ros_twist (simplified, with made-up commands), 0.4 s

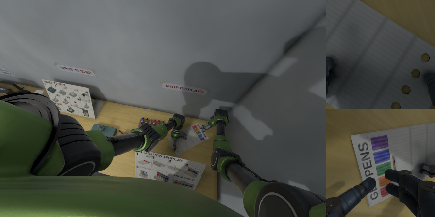R 527 -221 66, -27 36 -89, -53 71 45, 13, tips 0 -15 146, 12 14 147, -12 14 147. L 388 -46 17, -11 -34 -93, -93 36 -3, 126, tips 0 75 146, 12 -74 147, -12 -77 145. Base. Camera 97 16 1020, 48 13 -87, 26 -97 0

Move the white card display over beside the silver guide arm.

right_twist: {linear: {x: 0.000, y: 0.000, z: 0.000}, angular: {x: 0.00, y: 0.00, z: 0.00}}
right_gripper: {position: 0.013}
right_thumb: {thumb_x: 0.000, thumb_y: 0.000, thumb_z: 0.000}
right_index: {index_x: 0.000, index_y: 0.000, index_z: 0.000}
right_middle: {middle_x: 0.000, middle_y: 0.000, middle_z: 0.000}
left_twist: {linear: {x: -0.006, y: 0.013, z: 0.000}, angular: {x: 0.00, y: 0.01, z: -0.10}}
left_gripper: {position: 0.117}
left_thumb: {thumb_x: 0.000, thumb_y: 0.000, thumb_z: 0.000}
left_index: {index_x: 0.000, index_y: 0.000, index_z: 0.000}
left_middle: {middle_x: 0.000, middle_y: 0.008, middle_z: 0.002}
cmd_vel: {linear: {x: 0.000, y: 0.000}, angular: {z: 0.000}}
